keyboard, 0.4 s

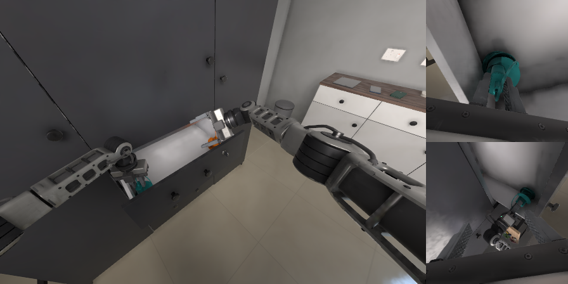R -55 368 458, -89 46 -1, 40 76 -51, 94. L -304 538 339, -2 100 0, 98 2 20, 24. Base. Head 6 42. Camera 624, 0 67 74, 100 0 0

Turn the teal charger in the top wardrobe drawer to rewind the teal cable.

L> r1 s2 q12 x11
